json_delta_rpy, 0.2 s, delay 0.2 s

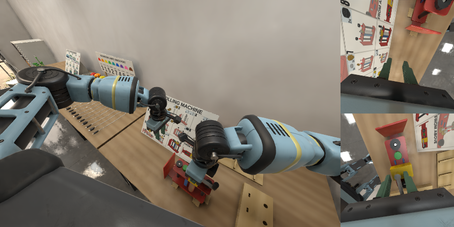R 320 -10 188, 1 2 -100, 95 -32 0, 34. L 457 183 173, 0 0 -100, -95 30 0, 30. Base. Camera 135 26 617, 72 24 -65, 31 -95 0

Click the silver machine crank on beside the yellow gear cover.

{"right": {"position": {"x": 0.1, "y": 0.4, "z": -0.9}}}
